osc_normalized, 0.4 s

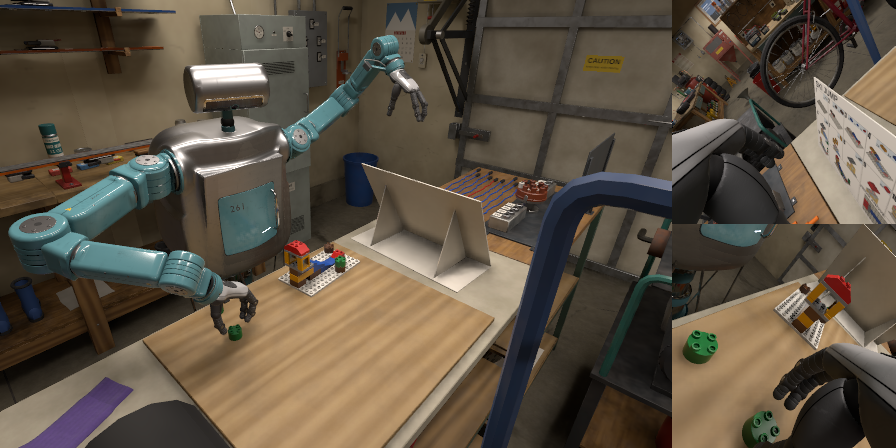R 414 -253 53, -1 0 -100, -7 100 0, 44, tips 15 17 124, 24 76 125, 6 77 125. L 347 478 407, 0 0 -100, -100 0 0, 96, tips 15 12 123, 21 -106 124, 4 -106 125. Base. Camera 1058 -605 657, -61 65 -45, 73 68 1

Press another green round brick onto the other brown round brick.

[0.001, 0.001, -0.102, 0.000, 0.000, 0.000, 0.35, 0.001, 0.035, 0.000, 0.000, -0.037, 0.000, 0.000, -0.044, 0.000, 0.000, 0.000, 0.000, 0.000, 0.000, 0.000, -1.00, 0.000, 0.000, 0.000, 0.000, 0.000, 0.000, 0.000, 0.000, 0.000, 0.000, 0.000, 0.000]
